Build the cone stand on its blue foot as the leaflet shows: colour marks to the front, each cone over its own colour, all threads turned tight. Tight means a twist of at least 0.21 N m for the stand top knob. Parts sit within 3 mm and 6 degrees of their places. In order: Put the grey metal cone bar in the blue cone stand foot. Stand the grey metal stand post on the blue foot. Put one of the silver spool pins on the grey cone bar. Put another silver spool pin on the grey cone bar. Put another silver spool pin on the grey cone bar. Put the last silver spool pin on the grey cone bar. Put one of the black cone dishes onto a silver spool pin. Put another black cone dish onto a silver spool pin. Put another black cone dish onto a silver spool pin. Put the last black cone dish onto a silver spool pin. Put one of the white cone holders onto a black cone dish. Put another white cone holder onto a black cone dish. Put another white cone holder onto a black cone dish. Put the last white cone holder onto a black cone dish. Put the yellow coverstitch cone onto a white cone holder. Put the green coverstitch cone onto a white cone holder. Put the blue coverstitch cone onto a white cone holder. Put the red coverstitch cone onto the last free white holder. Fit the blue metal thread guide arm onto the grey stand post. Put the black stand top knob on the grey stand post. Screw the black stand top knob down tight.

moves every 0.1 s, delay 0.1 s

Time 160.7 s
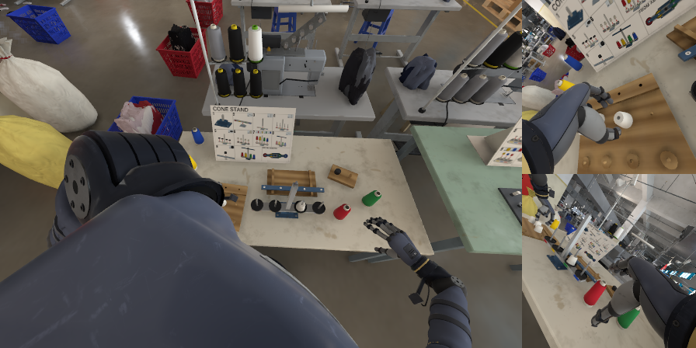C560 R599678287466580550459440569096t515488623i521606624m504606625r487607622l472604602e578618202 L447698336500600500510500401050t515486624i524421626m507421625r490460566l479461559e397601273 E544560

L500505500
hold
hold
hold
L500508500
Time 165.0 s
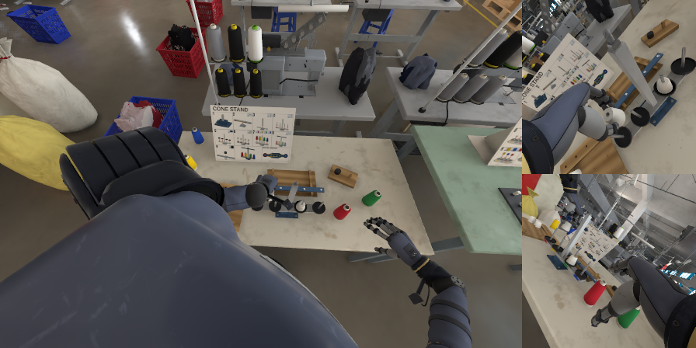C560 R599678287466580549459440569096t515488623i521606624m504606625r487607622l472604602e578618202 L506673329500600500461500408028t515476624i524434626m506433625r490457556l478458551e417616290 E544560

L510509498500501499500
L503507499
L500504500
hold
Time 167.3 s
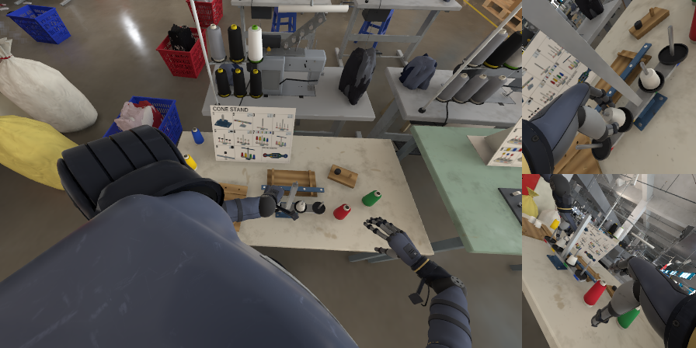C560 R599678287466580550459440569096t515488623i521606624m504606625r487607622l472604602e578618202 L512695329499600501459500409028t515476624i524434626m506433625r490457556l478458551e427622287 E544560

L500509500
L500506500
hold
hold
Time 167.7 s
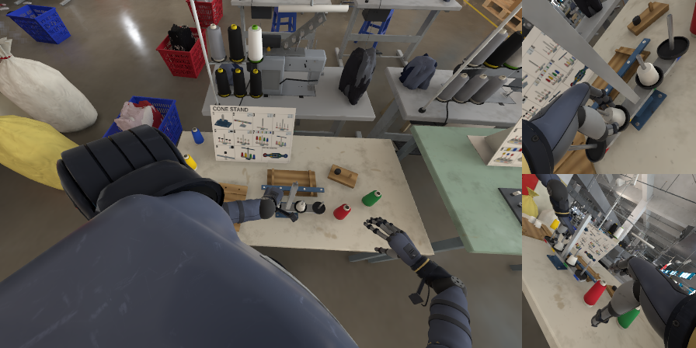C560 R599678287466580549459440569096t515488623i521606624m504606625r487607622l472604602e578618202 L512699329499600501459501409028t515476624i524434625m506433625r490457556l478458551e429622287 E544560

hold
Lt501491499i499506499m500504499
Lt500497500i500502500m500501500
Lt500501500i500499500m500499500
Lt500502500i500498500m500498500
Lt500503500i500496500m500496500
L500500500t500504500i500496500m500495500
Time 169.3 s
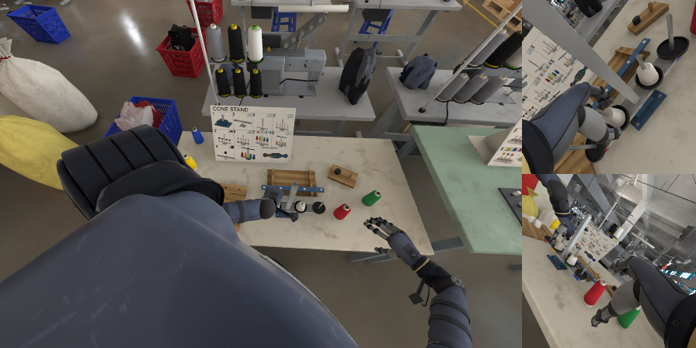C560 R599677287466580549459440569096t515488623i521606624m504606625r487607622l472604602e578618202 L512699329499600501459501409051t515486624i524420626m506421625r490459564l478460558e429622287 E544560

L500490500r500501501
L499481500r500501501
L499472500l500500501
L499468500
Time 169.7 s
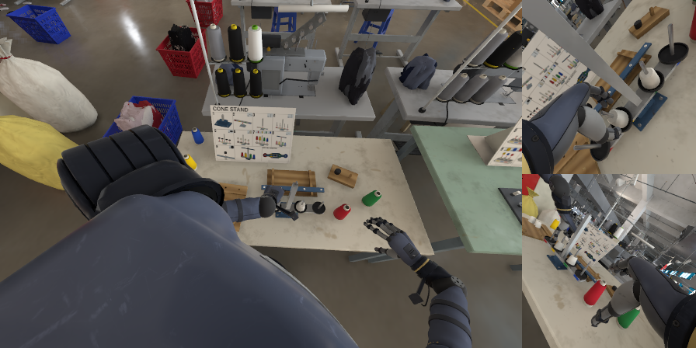C560 R599678287466580549459440569096t515488623i521606624m504606625r487607622l472604602e578618202 L512693329499600501459501409051t515486624i524420626m506421625r490460566l479460559e427622287 E544560

L495473501499499500500
L488479502499497500500e487493504
L474485504500494500500e479489501
L462489506500492500500
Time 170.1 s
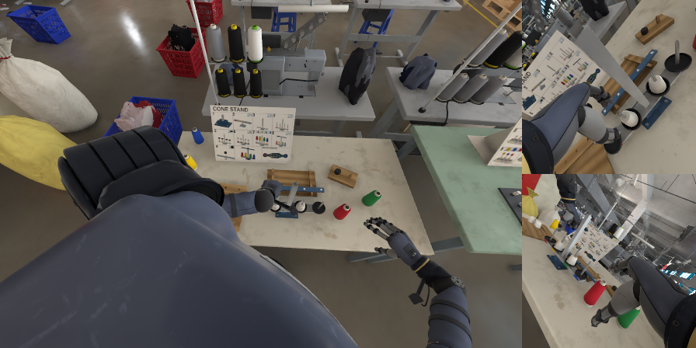C560 R599678287466580549459440569096t515488623i521606624m504606625r487607622l472604602e578618202 L508682329499600501462500407051t515486624i524420626m506421625r490460566l479460560e422619288 E544560

L454494507500490500500
L450498508500487500500
L449501508500486500500
L450503508500485500500e475480488
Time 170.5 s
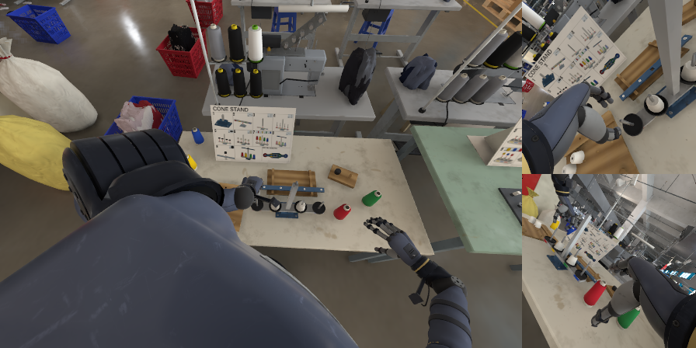C560 R600677287466580550459440568096t515488623i521606624m504606625r487607622l472604602e579618202 L487680333500600500479500402051t515486624i524420626m506421625r490460566l479460560e409612285 E544560

L450506508500484500500e479482488
L450508508500484501500e482484487
L450509508500484500500
L450510508500484500500
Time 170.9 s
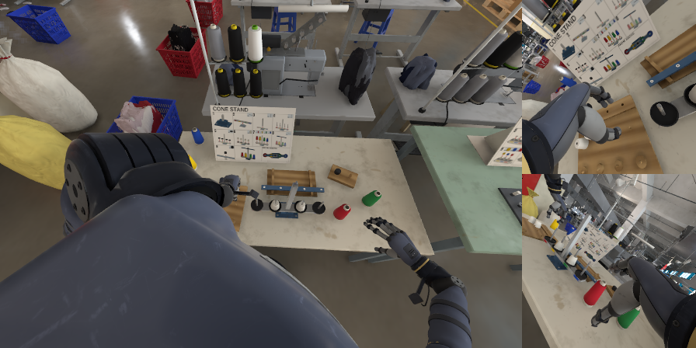C560 R599678287466580550459440568096t515488623i521606624m504606625r487607622l472604602e578618202 L465682336500600500502500400051t515486624i524420626m506421625r490460566l479460560e399604280 E544560

L451512508500484500500
L452514508501485501500e494492490
L452516509500485501500
L454518510500486500500
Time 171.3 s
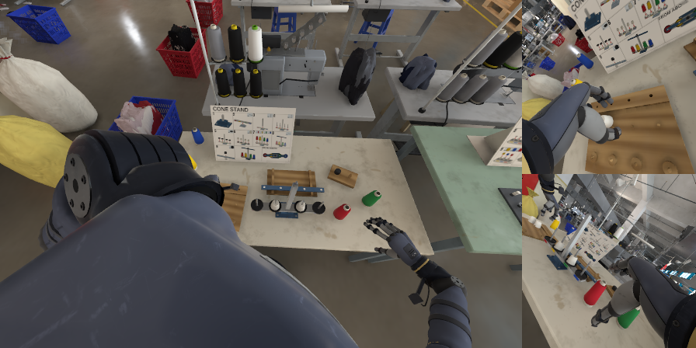C560 R599678287466580550459440569096t515488623i521606624m504606625r487607622l472604602e578618202 L444688340500600500526500403051t515486624i524420626m506421625r490460566l479460560e395599274 E544560

L460519509500489500500
L467519507500491500500
L478516505501494500500e504505501
L488514503501496501500
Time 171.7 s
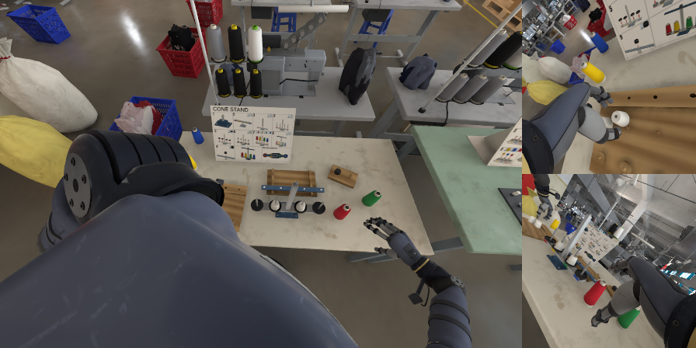C560 R599678287466580549459440569096t515488623i521606624m504606625r487607622l472604602e578618202 L427696344501600500541499409051t515486624i524420626m506421625r490460566l479460560e395599272 E544560

L495510502500498501500
L499506500
L500503500
hold
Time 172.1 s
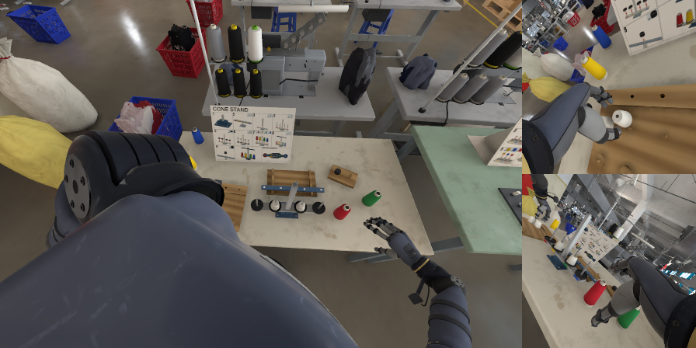C560 R599678287466580549459440569096t515488623i521606624m504606625r487607622l472604602e578618202 L425700344500600500543500410051t515486624i524420626m506421625r490460566l479460560e397601273 E544560

hold
hold
L501508500
L502516501
L501517501
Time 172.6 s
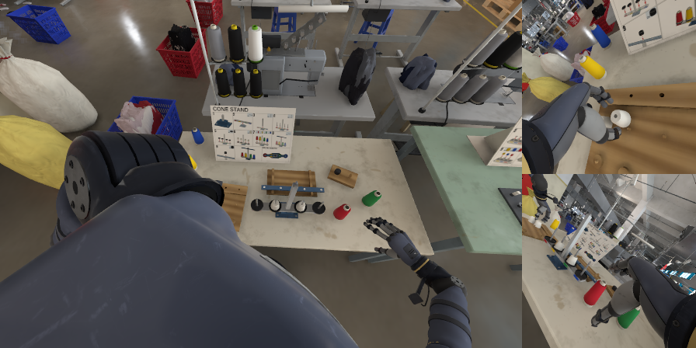C560 R599678287466580550459440569096t515488623i521606624m504606625r487607622l472604602e578618202 L425703345500600500543500410051t515486624i524420626m506421625r490460566l479460560e398602273 E544560

L500514501
L500510500
L500506499
L500503499
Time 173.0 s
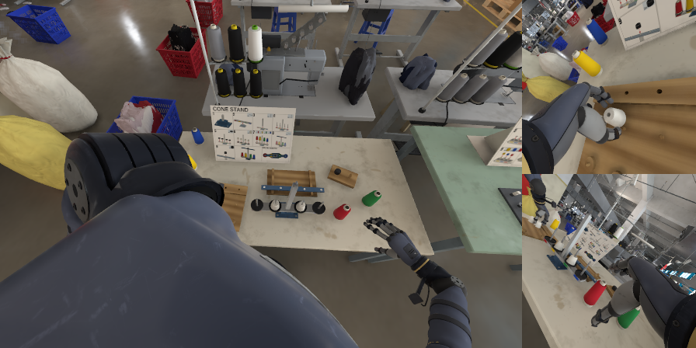C560 R599678287466580549459440569096t515488623i521606624m504606625r487607622l472604602e578618202 L425708345500600500543500410051t515486624i524420626m506421625r490460566l479460560e402606273 E544560

L500501500
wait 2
Lt500495500i500506500m500505500
hold
Lt500495500i500506500m500505500
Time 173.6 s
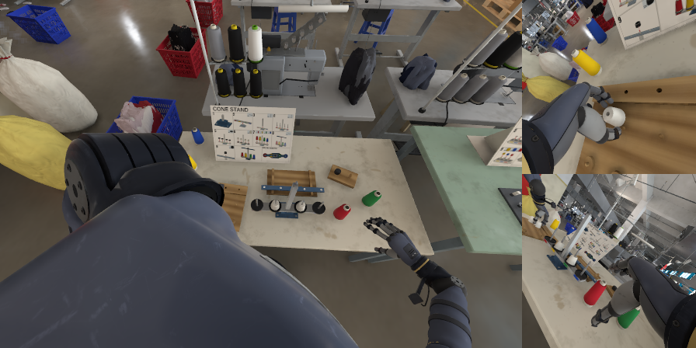C560 R599678287466580549459440569096t515488623i521606624m504606625r487607622l472604602e578618202 L425709345500600500543500410049t515485624i524421626m506421625r490460566l479460560e402606273 E544560

Lt500496500i500507500m500505500
Lt500496500i500507500m500505500
Lt500496500i500507500m500505500
Lt500496500i500507500m500505500
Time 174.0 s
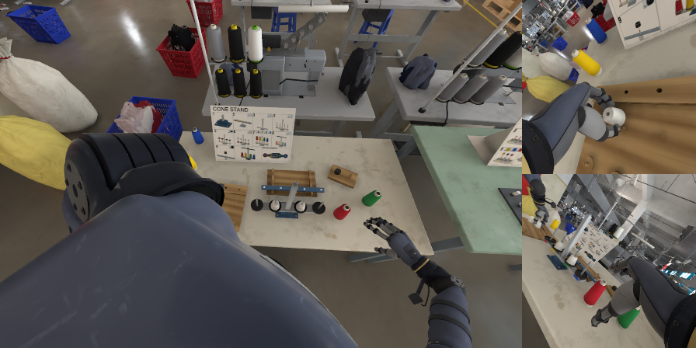C560 R599678287466580549459440569096t515488623i521606624m504606625r487607622l472604602e578618202 L425709345500600500543500410035t515480625i524430626m506428625r490460566l479460560e402606273 E544560

Lt500495500m500505500
Lt499500500i499502499m500505500
Lt500498500i499504499m500501500
Lt500493499i499506499m500502499
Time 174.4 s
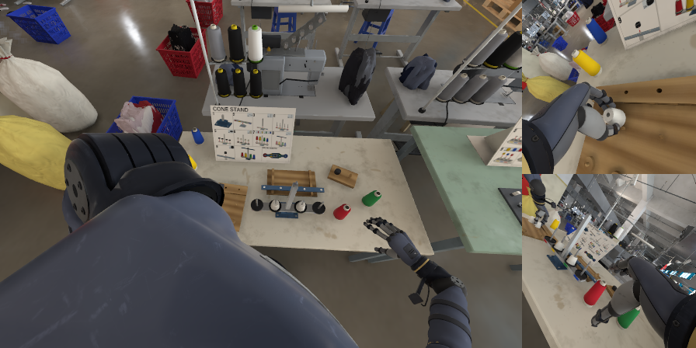C560 R599678287466580550459440569096t515488623i521606624m504606625r487607622l472604602e578618202 L425709345500600500543500410030t515478625i524434626m506433626r490460566l479460560e402606273 E544560

Lt501487497i499508498m500503498r500500497l500500498
L501495500t501486497m500504498l501500497
L501486500i499508498m500505498r500500497e490491501
L509478500500502500500i499509498r500500497l501499498
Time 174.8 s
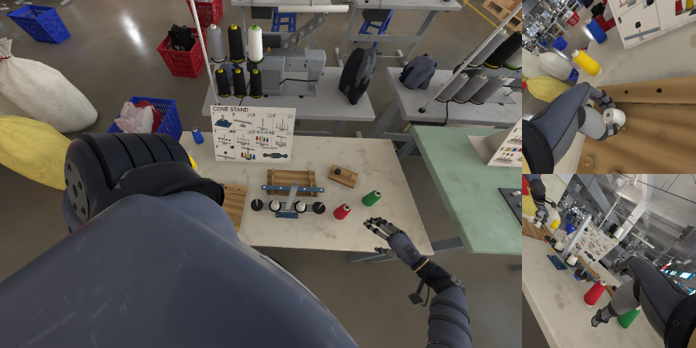C560 R599678287466580549459440569096t515488623i521606624m504606625r487607622l472604602e578618202 L426708345500600500543500410028t515478625i524435626m506434625r490460564l479460558e402606273 E544560

L522474500500503500500r500500497l501500498
L534473502500505500500l500500498
L544474504500506500500t502486497r500500497l500500498
L548476506500507500500l500500498e506507513
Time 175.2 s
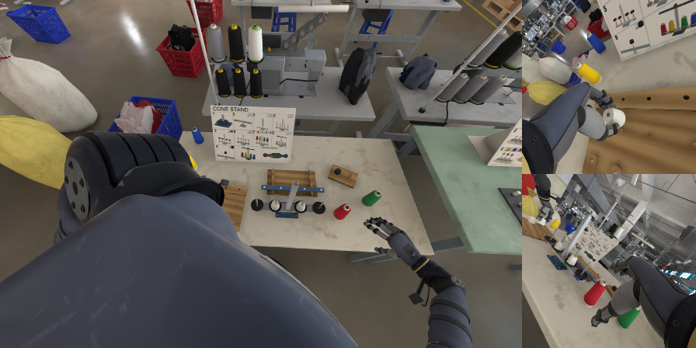C560 R600677287466580549459440569096t515488623i521606624m504606625r487607622l472604602e579618202 L434697345500600500539500408028t515478625i525435626m506434625r490460561l479460555e399603274 E544560

L549478507500508500500r500499497l500499498e509509517
L550480508500509500500l500499498e512511518
L551481508499509499500
L551482507499510499500
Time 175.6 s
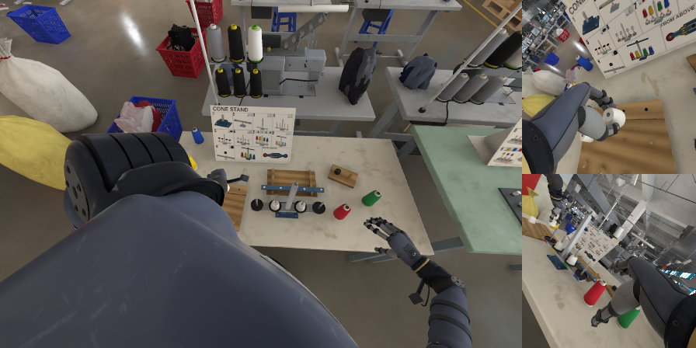C560 R599678287466580549459440569096t515488623i521606624m504606625r487607622l472604602e578618202 L459686348500600500526501404028t515477625i525435626m506434625r490459557l478459552e405608282 E544560

L551482506500511500500r499499499l500499499
L551483506500511500500
L552484505500511499500e525513521
L552485504500512499500i498509497r500498499e527512522
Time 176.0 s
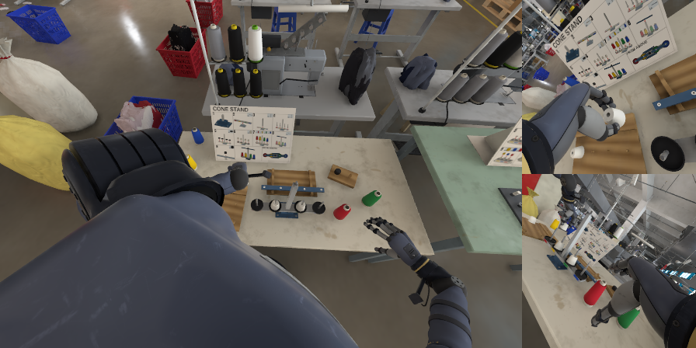C560 R599678287466580549459440569096t515488623i521606624m504606625r487607622l472604602e578618202 L478679351500600500513500401028t515477625i525435626m506434625r490458557l478458551e412613288 E544560

L552485503500512500500e529512520
L552486501500512500500
L553487499500513500500
L553489497500513500500
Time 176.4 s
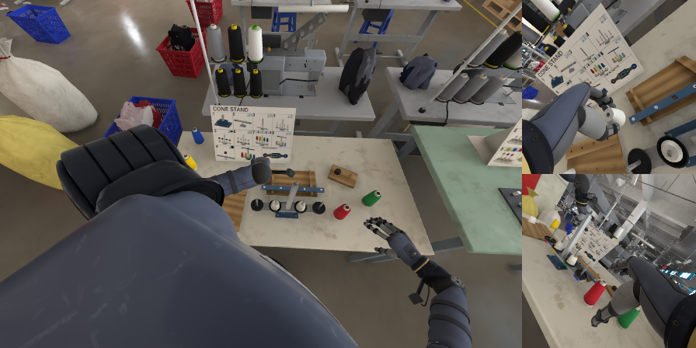C560 R599678287466580549459440569096t515488623i521606624m504606625r487607622l472604602e578618202 L502673352500600500494500400028t515477625i524435626m506434625r490457556l478458551e425619296 E544560

L553490495500513499500
L553491492500513499500
L552493488500513500500e536504511
L551495484500512500500e535503508
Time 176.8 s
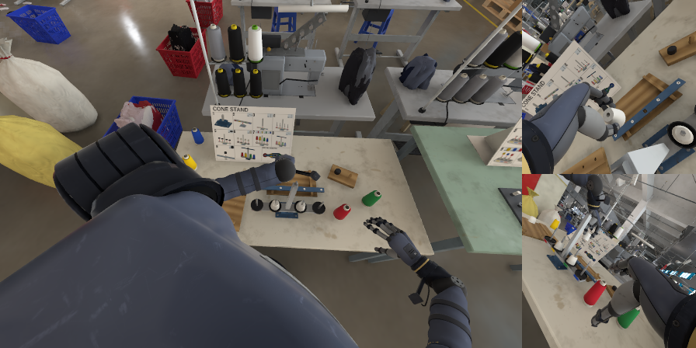C560 R599678287466580549459440569096t515488623i521606624m504606625r487607622l472604602e578618202 L525669350500600500475500403028t515477625i524435626m506434625r490457556l478458551e441623302 E544560

L550497480500512499500e535503503
L548501475500512499500e533503498
L544505471500511500500e532502495
L539508468500510500500e527500497
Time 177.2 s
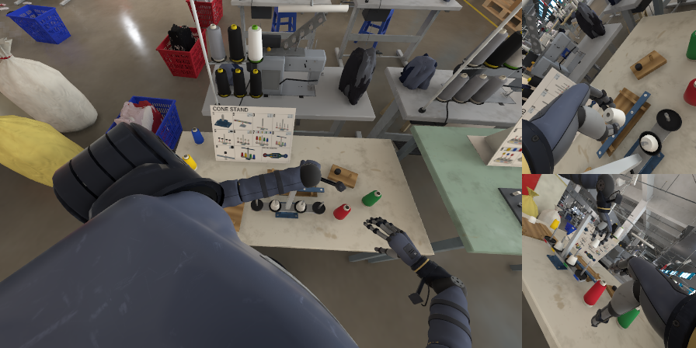C560 R599678287466580549459440569096t515488623i521606624m504606625r487607622l472604602e578618202 L547668341500600500457500410028t515477625i524435626m506434625r490457556l478458551e457624304 E544560

L531512468500509499500e520498502
L521515475500507499500e513499500
L511515484499504499500e507501497
L505513491499502499500
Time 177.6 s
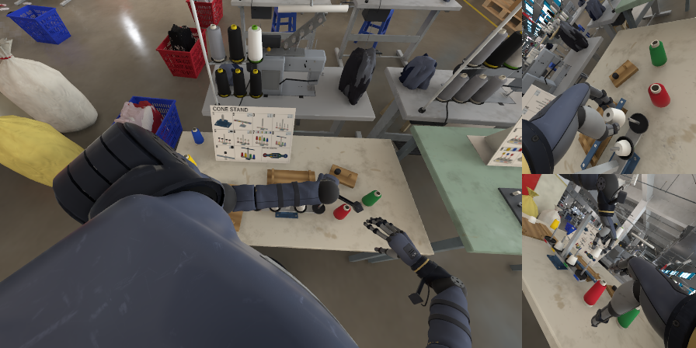C560 R599678287466580549459440569096t515488623i521606624m504606625r487607622l472604602e578618202 L561673328500600501445500416028t515477625i524435626m506434625r490457556l478458551e466624303 E544560

L501509496
L499505499
L499502500500500500500
hold
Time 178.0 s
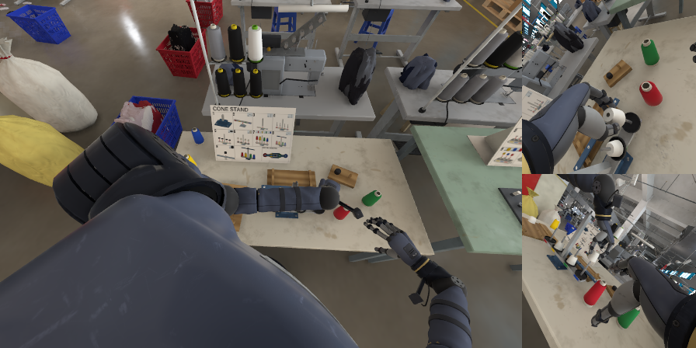C560 R599677287466580549459440569096t515488623i521606624m504606625r487607622l472604602e578618202 L563677326500600500444500417028t515477625i524435626m506434625r490457556l478458551e467624302 E544560

L500500500
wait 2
L501501501
L502502503499500499500
L501504502
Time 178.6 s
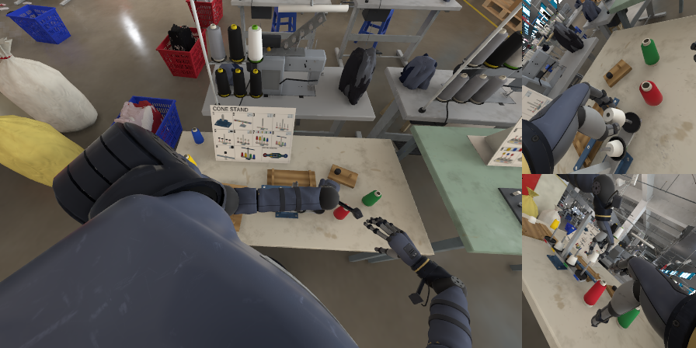C560 R599677287466580549459440569096t515488623i521606624m504606625r487607622l472604602e578618202 L563677326500600500444500417028t515477625i524435626m506434625r490457556l478458551e467624302 E544560

L500507501
L499508500
L500508499
L500512499
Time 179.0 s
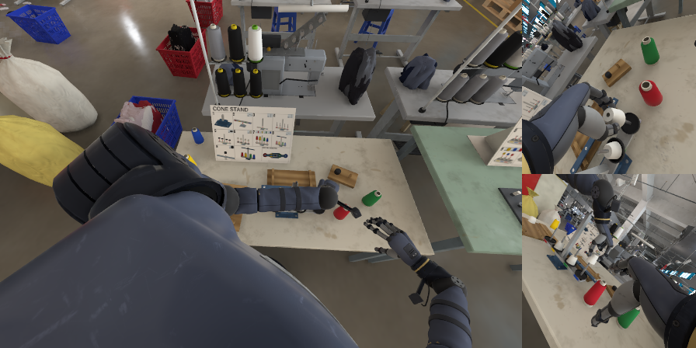C560 R599677287466580549459440569096t515488623i521606624m504606625r487607622l472604602e578618202 L563680327501600499444500417028t515477625i524435626m506434625r490457556l478458551e468624302 E544560

L500516500
L500521500
L500524500
L499524500
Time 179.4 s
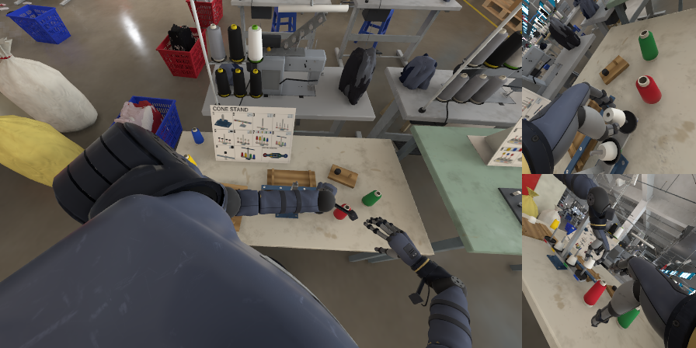C560 R599677287466580549459440569096t515488623i521606624m504606625r487607622l472604602e578618202 L563687326501600499444500417028t515477625i524435626m506434625r490457556l478458551e469624300 E544560

L500521500
L500516499
L500511499
L499508499
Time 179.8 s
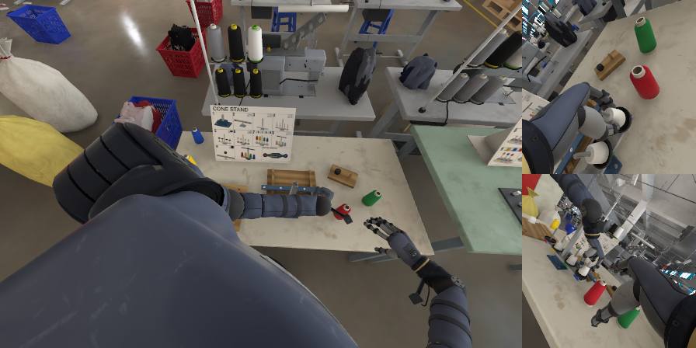C560 R599677287466580549459440569096t515488623i521606624m504606625r487607622l472604602e578618202 L563696326501600499444500417028t515477625i524435626m506434625r490457556l478458551e471624299 E544560

L500505500
L500503500
hold
hold
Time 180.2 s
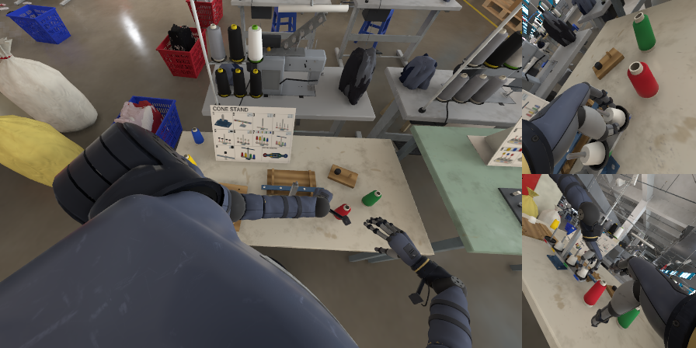C560 R599677287466580550459440569096t515488623i521606624m504606625r487607622l472604602e578618202 L563699326501600499444500417028t515477625i524435626m506434625r490457556l478458551e472624298 E544560

Lt501493499i499505499m500502499
Lt500501500i500501500m500501500
Lt500502500i500498500m500498500
Lt500502500i500497500m500497500
Lt500503500i500496500m500496500
Lt500507500i500488499m500492500r500501502l500501501
L500499500t500508500i499488499m500490500r500504504l501502505
Lt500504499r500501505l500501503
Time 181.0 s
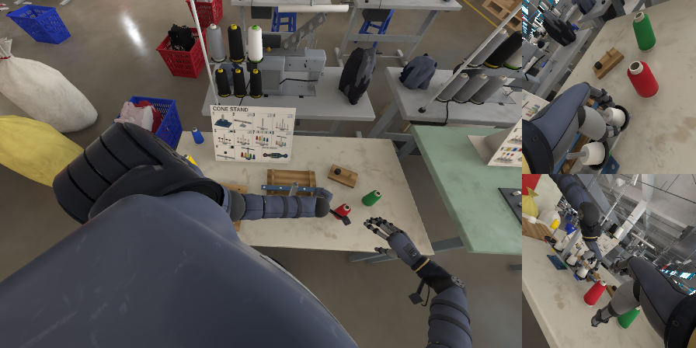C560 R599677287466580550459440569096t515488623i521606624m504606625r487607622l472604602e578618202 L563699326501600499444500417038t515482625i525430626m506429625r490457556l478458551e472624298 E544560

Lt500501500m500495500r500501503l501501505
Lr500499504l500501504
hold
Lt500499500r500499503l500501503
